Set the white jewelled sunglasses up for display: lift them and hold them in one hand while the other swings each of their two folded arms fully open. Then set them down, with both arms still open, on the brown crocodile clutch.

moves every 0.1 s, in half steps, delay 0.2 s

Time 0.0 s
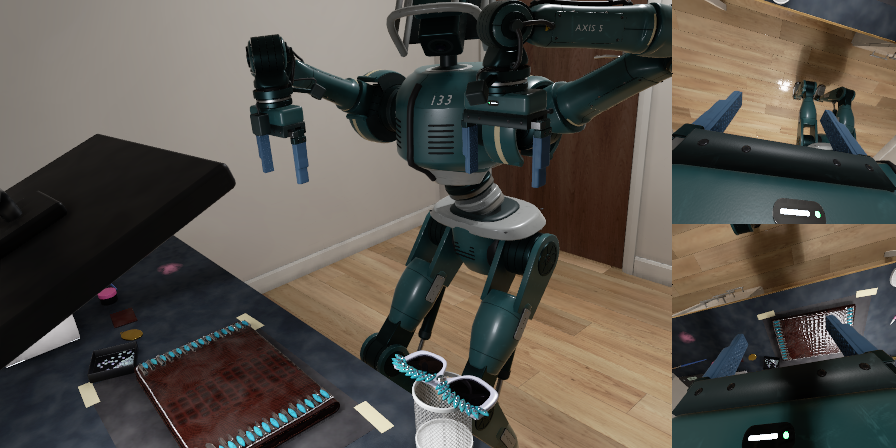C522 R469573497501600500561500421110e460529572 L556568452500600499439501579110e629526465

hold
R500504500 L500504500
R500516500e500516500 L500516500e500516500
R500530500e500532500 L500530500e500532500
R500542500e500540500 L500542500e500542500
R500552500e498546501 L500552500e501546497
R500550500e498546501 L500550500e501546497
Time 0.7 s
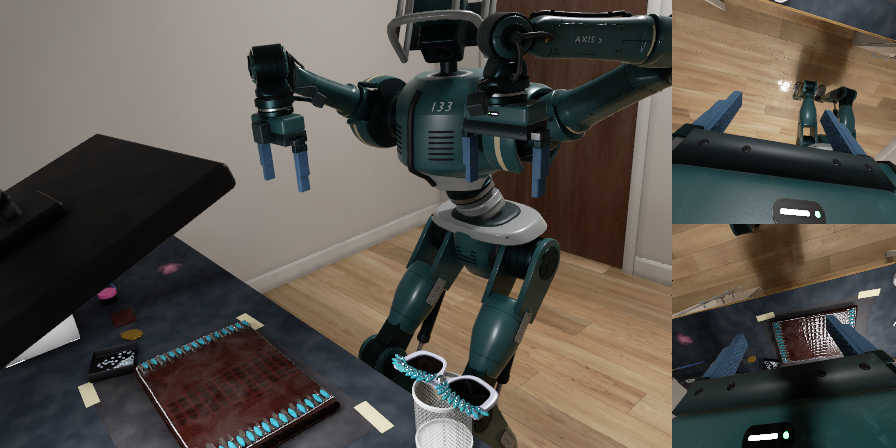C522 R469578497501600500561500421110e460532572 L556573452500600499439501579110e629530465

R500544500e498544501 L500544500e500542500
R500538500e500540500 L500540500e500540500
R500540500e500540500 L500540500e500540500
R500540500e500540500 L500538500e500540500
R500538500e500538500 L500538500e500538500
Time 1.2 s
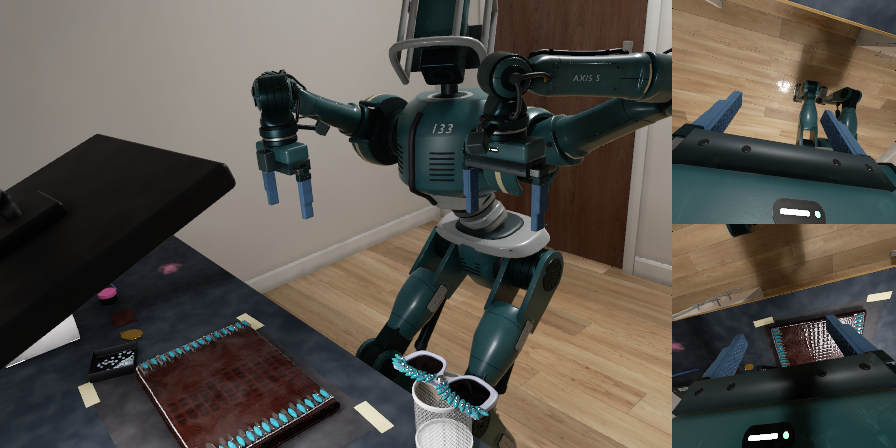C522 R469591497501600500561499421110e459545572 L556586452500600499439501579110e629542464

R500536500e500536500 L500536500e500536500
R500530500e502534499 L500530500e499532503
R500518500e504526500 L500516500e497524503
hold
R500498500
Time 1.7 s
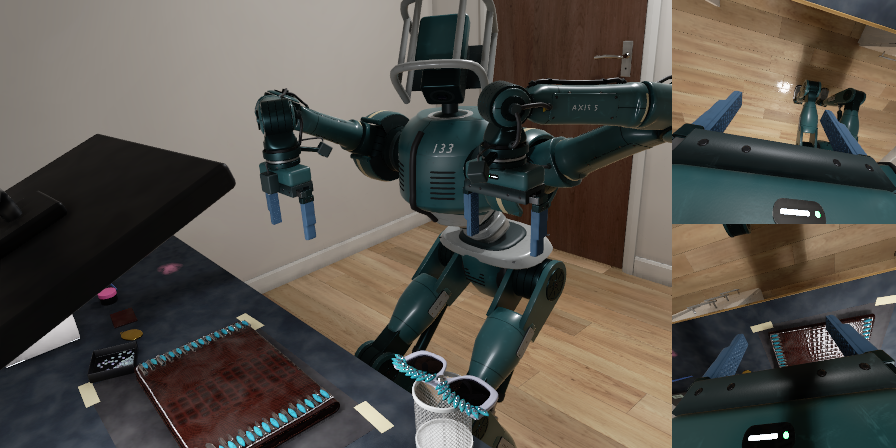C522 R469601497501600500561500421110e460555572 L556595452500600499439501579110e629553464

hold
hold
R501502497499500498460
R511500485492502497460
R523496467482504492460
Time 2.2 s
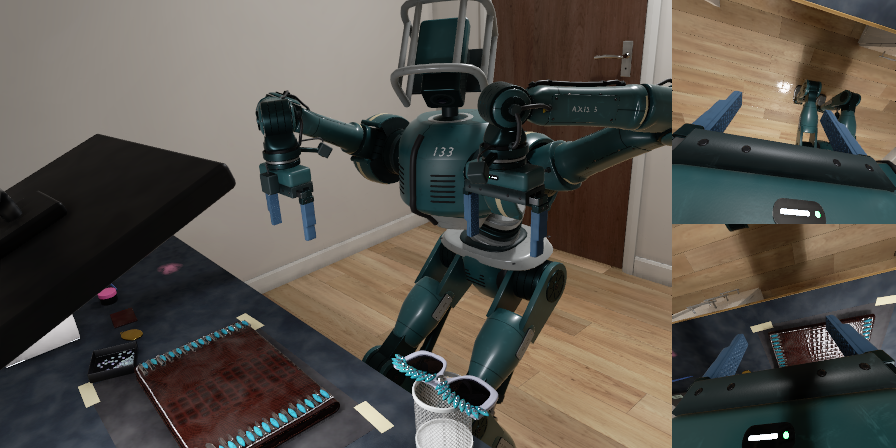C522 R469600497501600500561499421110e460556572 L556595452500600499439501579110e629554465

R540492445471506486460
R555490423459508480460
R565488406453510476460
R570486400450512473466e495522489
R572484397447512470500e495526487
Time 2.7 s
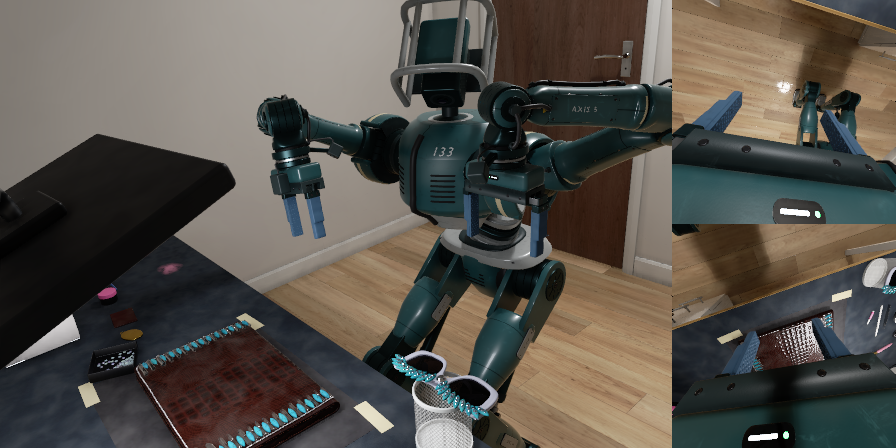C522 R479598483513596474555471421070e459559571 L556595452500600499439501579110e629554465

R573480399446510468500
R573478399446508468500
R570478402448508467500
R566478408450508468500
R559480418456506471500
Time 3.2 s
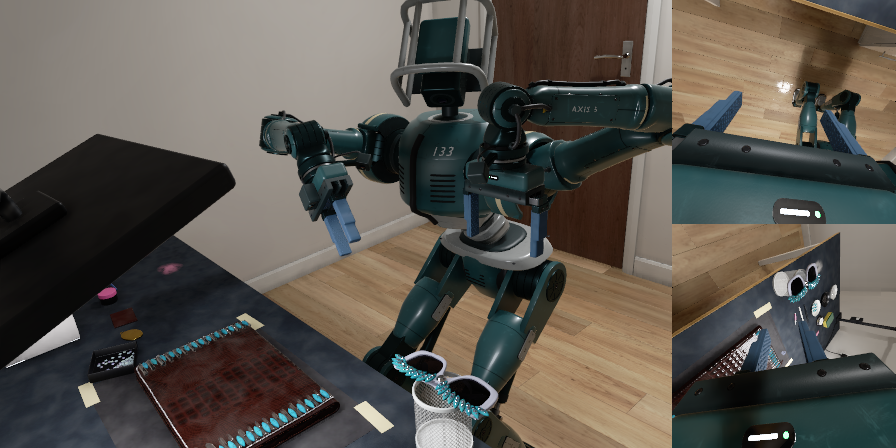C522 R499593455532565431532425443040e459567565 L556595452500600499439501579110e629554465

R543484441468504479500
R527490461477502486500
R514494481
R504498494495500498500
hold
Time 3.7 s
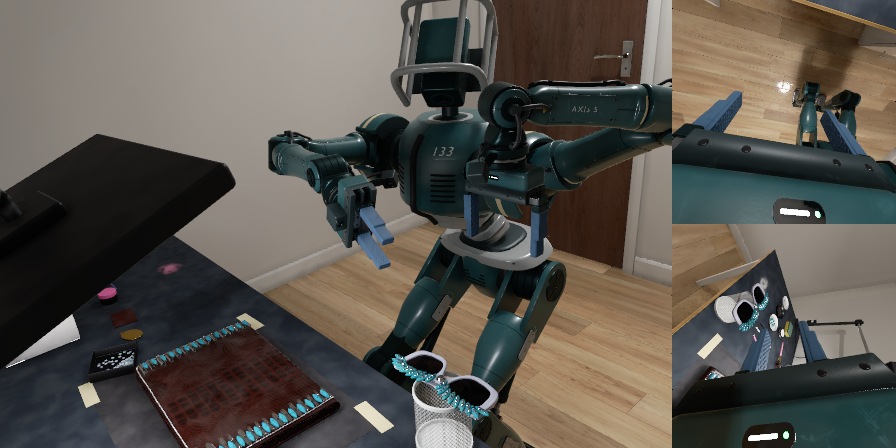C522 R511589438539534414512406468040e463577556 L557595452500600499439501579110e629554465

hold
hold
hold
R502518499497500499490
R502538499494500496500e494512502
R501560497490502496500e494514502
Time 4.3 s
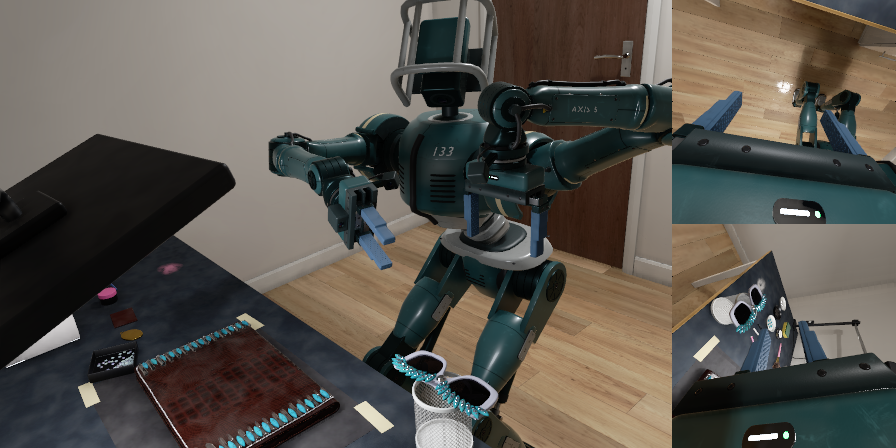C522 R511589438539532414512405470040e463578556 L557595452500600499439501579110e629554465

R503574497487502495500e492540501
R506584500486500493500e489582500
R506586500484500492500e494622502 Le500500500
R506580498482500492500e506632504
R506576493484500493500e519614503
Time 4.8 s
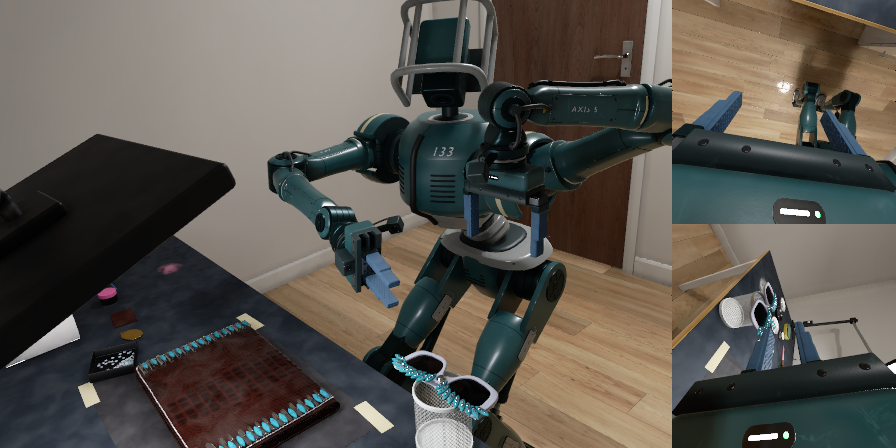C522 R512608437540520410506402481030e461588556 L556595452500600499439501579110e629554465

R508558484484500493500e528578495
R514536475484500493500e533546486
R512518476488500496500e529522482
R510508481492500497500e521508483
R504502488495500498500
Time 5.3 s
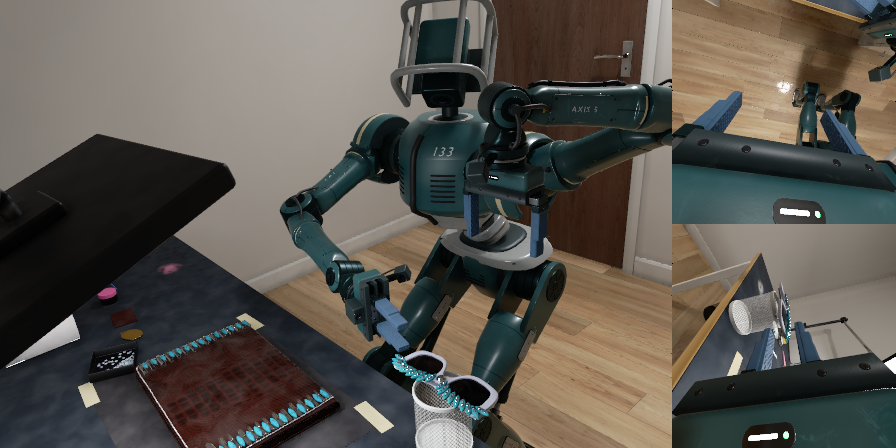C522 R515624433540504409499400496030e466614555 L556595452500600499439501579110e629554465

R500500496
hold
hold
hold
R501500493497500499492
R505502487495500498500
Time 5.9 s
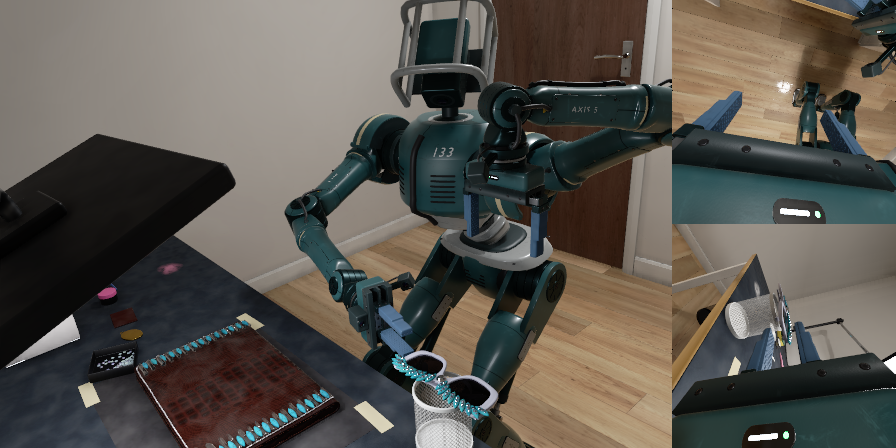C522 R515624431540500409498400499030e469615553 L557595452500600499439501579110e629554465

R510502481495500498500
R509502479494500496500
R509498479494500496500
R508500482495500498500
R505500485496500500500
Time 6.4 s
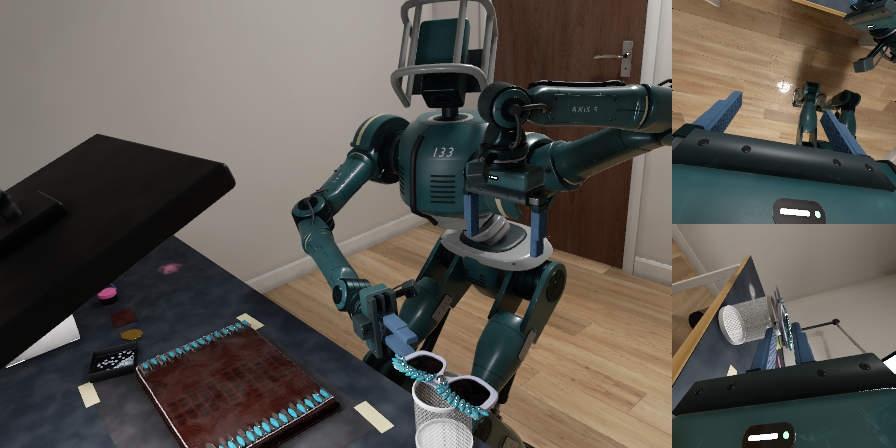C522 R517624427540495409495400504022e474614549 L556595452500600499439501579110e629554465

R503500490497500499500
hold
hold
R500500500500502500478
hold
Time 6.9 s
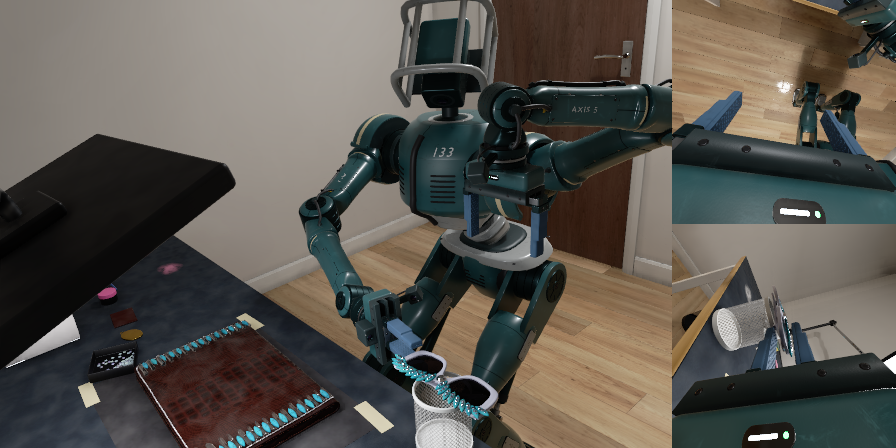C522 R518624424540492409495400507022e478613546 L557595452500600499439501579110e629554465

hold
hold
hold
hold
hold
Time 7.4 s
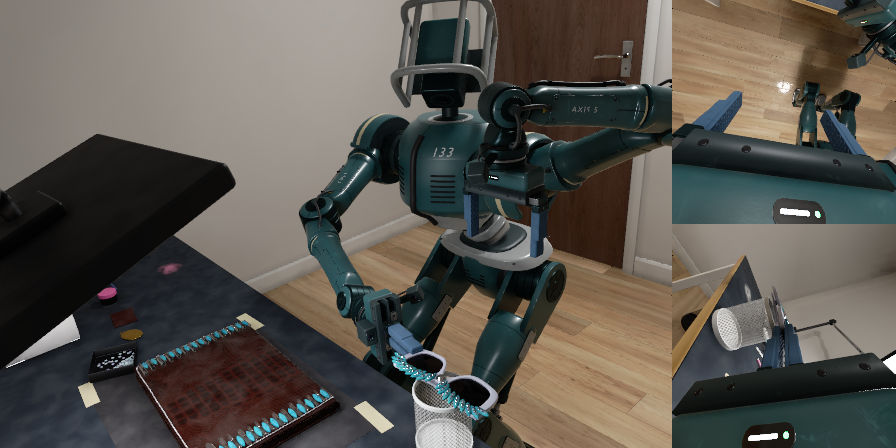C522 R518624424540492409495400507004e478614546 L557595452500600499439501579110e629554465

hold
R500490500 L496500502504496500460
R500476500 L493498505508488503460
R501458502502500499500 L490496506513480505460
R500444504505500496500 L487496510520476507460
R498430512511502491500 L483498511523472508460
R498422520520504485500 L481496512525468509460
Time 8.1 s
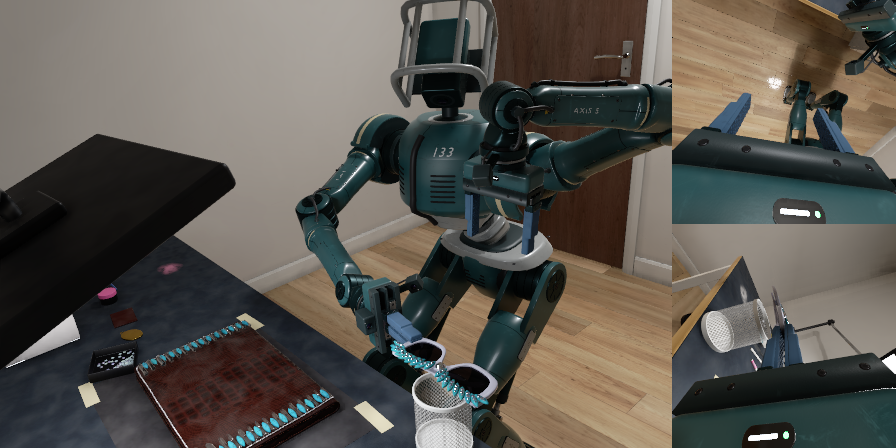C522 R518618424540493408494400505004e476612546 L555595454497600507430493571083e629554465

R498422533528506480500e484524519 L481494512525466509460
R492432540538510476500e491522515 L479494511525466509461
R488446544543514472500e490502508 L479494511527466508500
R488460546544516469500 L480494510527468508500
R490468545545518467500 L480492510525468509500
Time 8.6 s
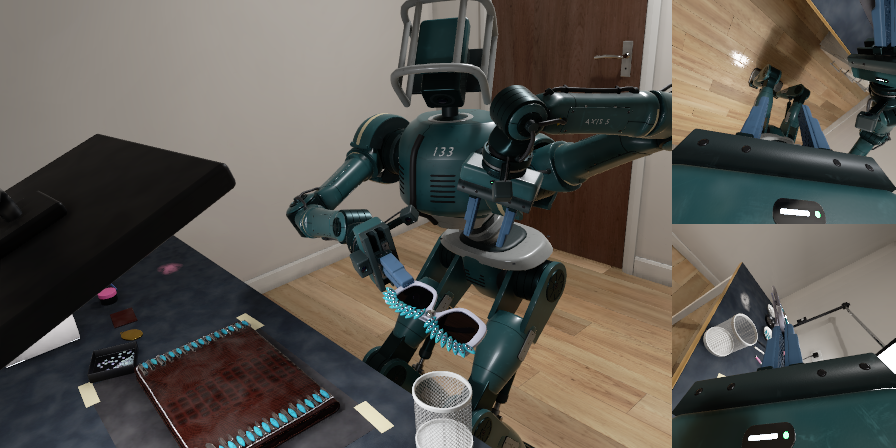C522 R517598432534512407476405479004e471613550 L549593457483594528414472542038e629556463

R492472544547520466500 L479492511525466509500
R492474544547522466500 L478492509525466509500
R492476544545524467500 L480492508525468509500
R490476543544526465500 L480492508526466511500
R490478543542528466500 L478492509526466511500e516558487
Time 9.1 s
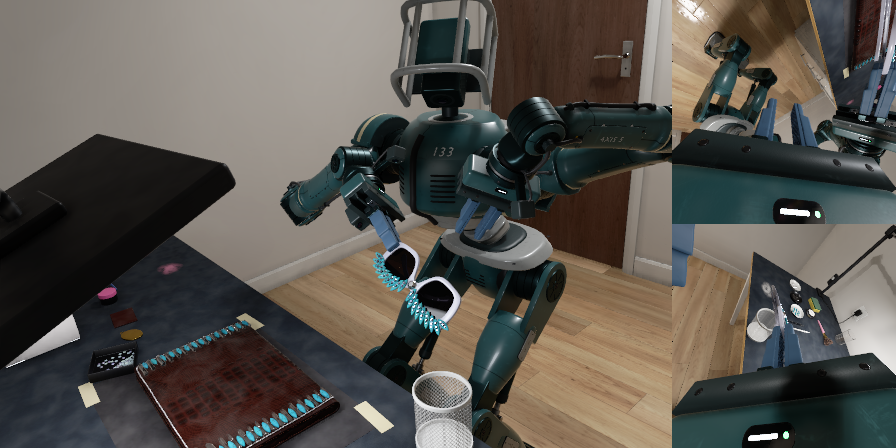C522 R514589445526542413442434451004e469605550 L543591460464583542409458505022e631561462

R491480541541530468500 L477492507525468509500e512570482
R490480539541532468500 L478492505525468509500e508574484
R488478539538534467500 L479492506527466508500e510558494
R489478541537536468500 L479492506527468508500e519524510
R487480542537538470500e501450502 L479490506525468509500e528486527
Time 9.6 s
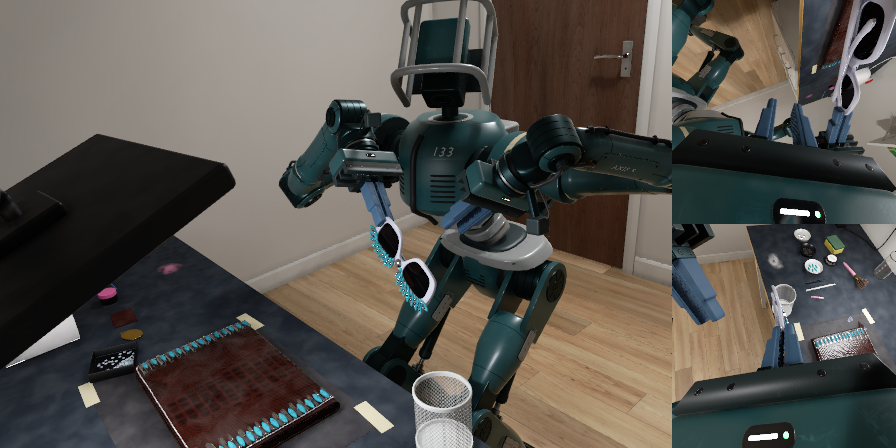C522 R511583457521567429414478454004e470594548 L537589462442567546418454465022e635577459

R488484539537538470500e492440512 L480490504523466510500e528478532
R486484540535540469500e492442516 L480492504523466508500e523486525
R486484540534542471500e490448519 L479494502523470508500e516496519
R486484540532544472500e494456517 L478498505520476507500e510504509
R488484539531542475500e494460517 L475502508515482505500
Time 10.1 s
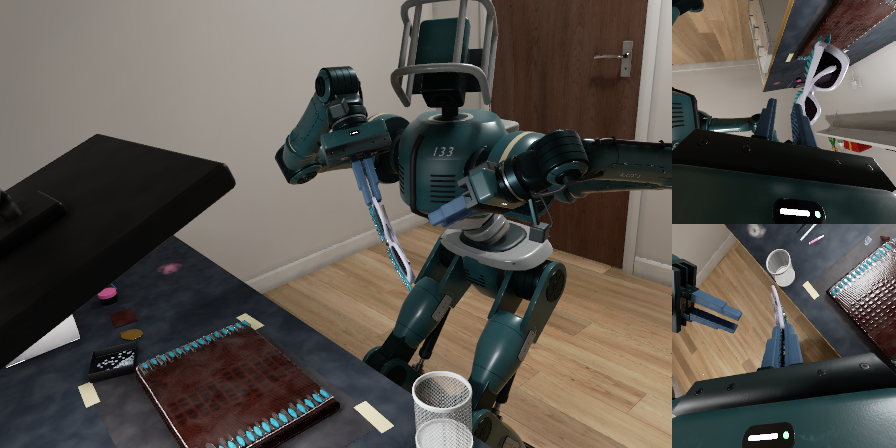C522 R508578469521583449402518488004e469580549 L531587463424551539439461432022e642577464

R487488538529542475500e493466516 L471508509508490503500
R488488535524538479500e490474519 L472512511503496501500
R491492525517528484500e492478516 L474514511
R494494517513520488500e496482510 L476514510
R499498507507510495500 L481510508
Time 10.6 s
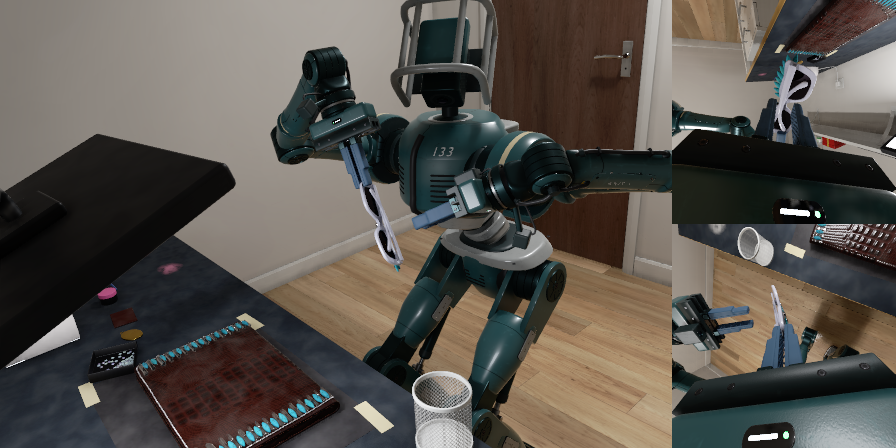C522 R504575479524590463412536532004e467570554 L524588466418545535448466421022e641579464

L487506505
hold
L498502501
hold
hold
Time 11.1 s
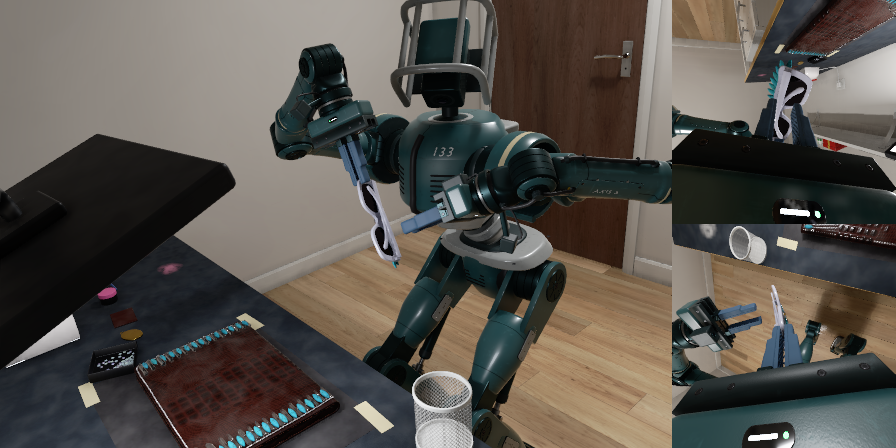C522 R504574480525591466416538539004e467568556 L520590467418545535448466421022e638582460

hold
L493504505
L487508510499500503500
L481510512497500503500
L477512514496500502500
L477512512
L482512509
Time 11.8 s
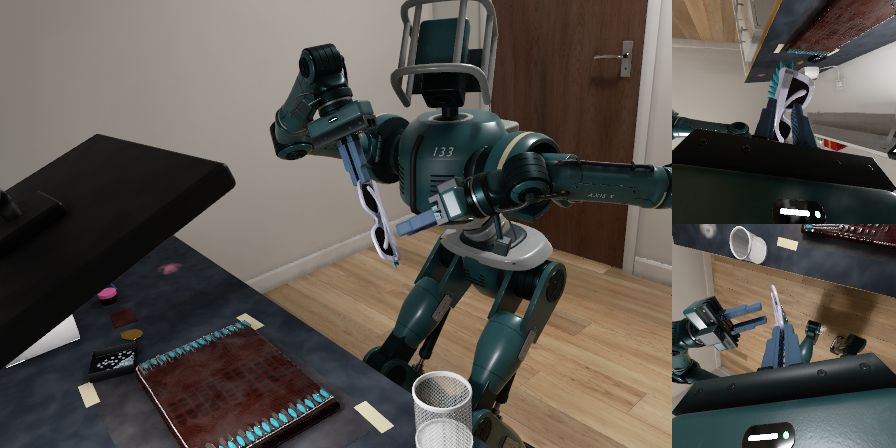C522 R504574480525591466416538539004e467568556 L518592469417544534449464422022e636585458

L487508505
L491504504
hold
hold
L500500500500500500497
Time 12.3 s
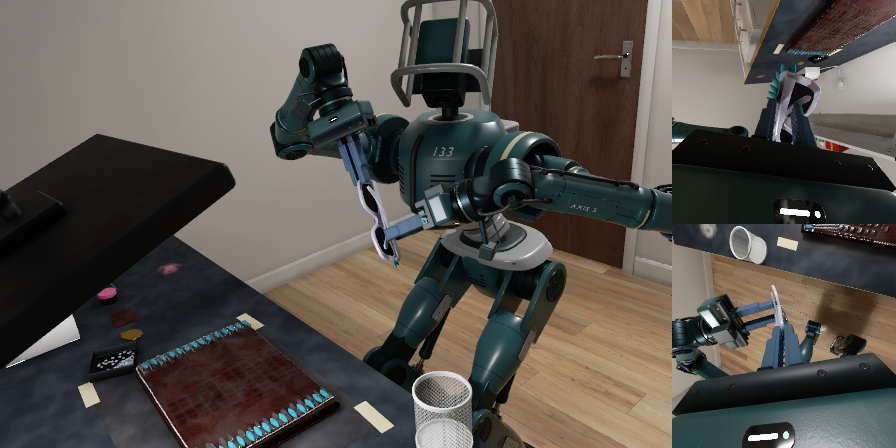C522 R504574480525591466416538539004e467568556 L513594471417544534449464422022e630593453

hold
hold
L500500500500500500497
hold
L500500500500500500497
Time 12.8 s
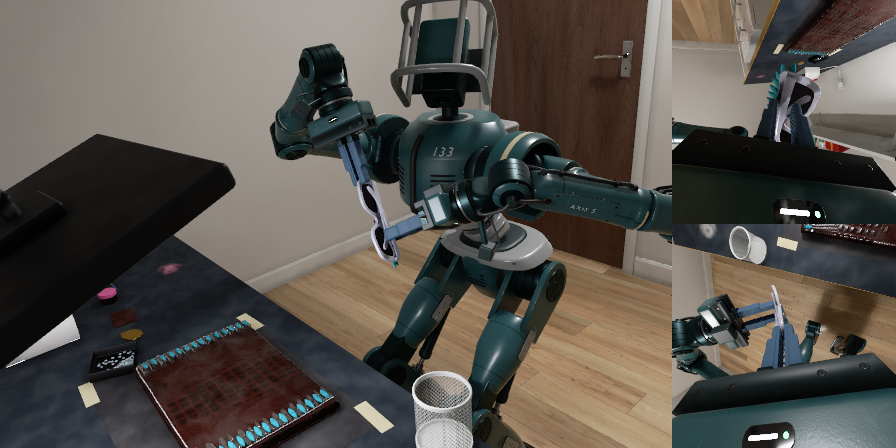C522 R504574480524591466416537539004e467568556 L513594471417544534449464422016e630593453

hold
L500500500500500500497
hold
L500500500500500500497
hold
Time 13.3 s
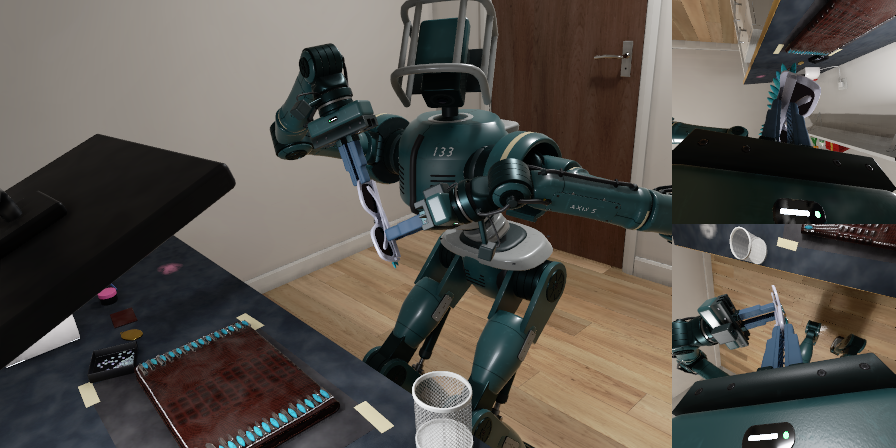C522 R504574480524591466416538539004e467568556 L513594471417544534449464422011e630593453

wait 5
Re500500500 Le495516498
Le490530496
R500500500 Le487536495
Le480546493
Le475558493
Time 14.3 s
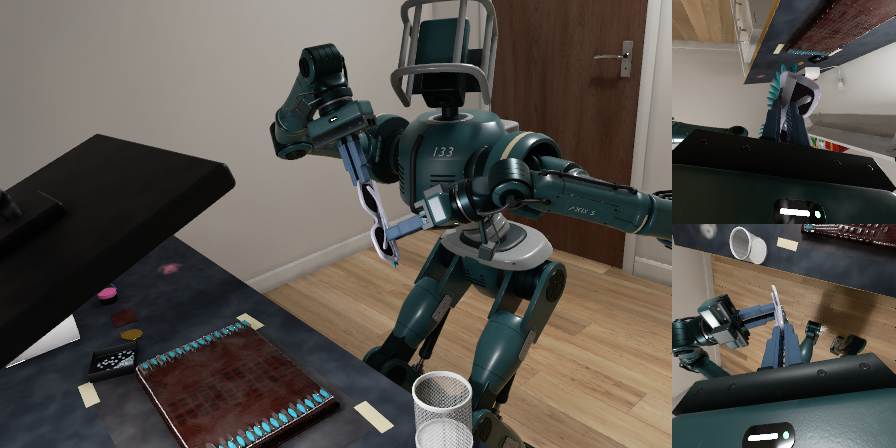C522 R504574480524591466416538539004e467568556 L513594471417545534449464422010e629596453

L500502500e467562494
Le464564495
Le458564498
Le455562501
Le451558503
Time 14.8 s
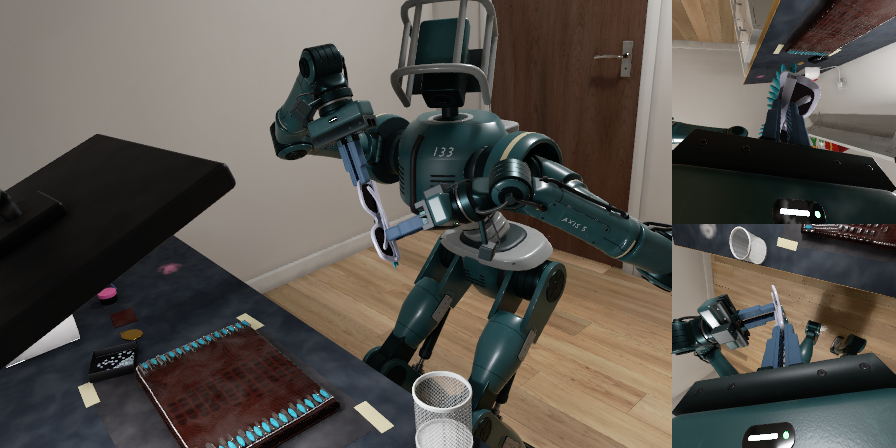C522 R504574480524591466416537539004e467568556 L513594471417544534449463422010e622611451

L503500501504504505500e467554509
L507498497510508513500
L515496494515512522500
L520496490520516528500
L522500485524518531500
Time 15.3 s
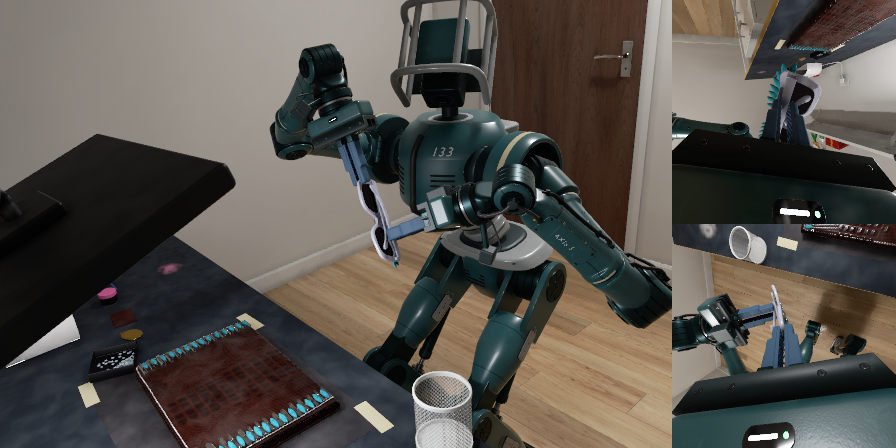C522 R504574480525591466416538539004e467568556 L514594471416539537449464422010e613627453

L525504481524518533500
L525508481523518534500
R497494503502500499500 L522512480523520536500e453566554
L518516480523520534500e443558551
L514518481523518534500
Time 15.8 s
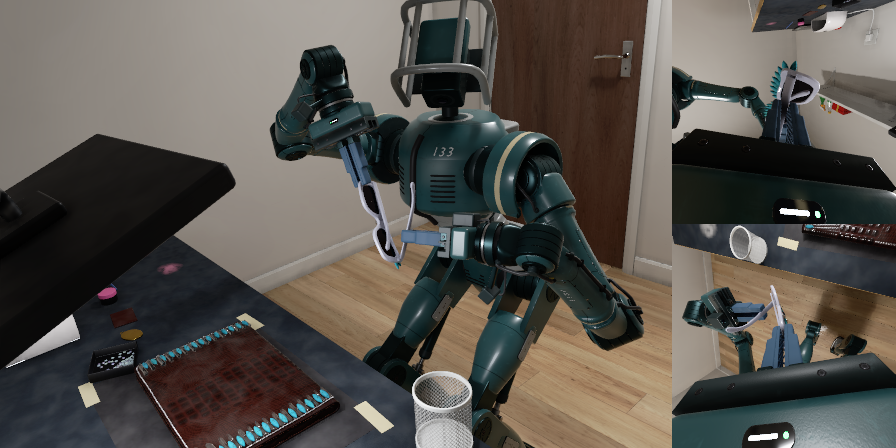C522 R504575480525591466416537539004e467568556 L520593467418502557446464423010e608647467

L513520484521518530500
L508520484519516527500
L505516487514510523500
L503512492509506516514
L503508492
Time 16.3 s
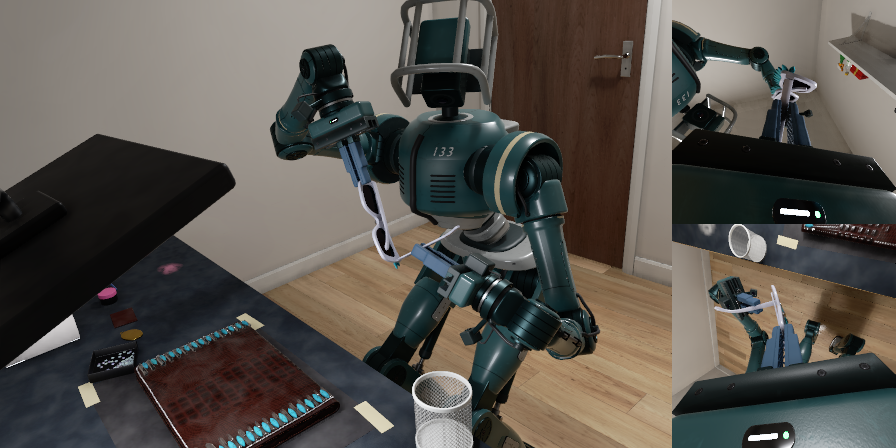C522 R504575480525591467416537539004e467568556 L524597463435464567443465426010e594659479

L502502495501500502500
hold
hold
L507502495
L515506485497500499500
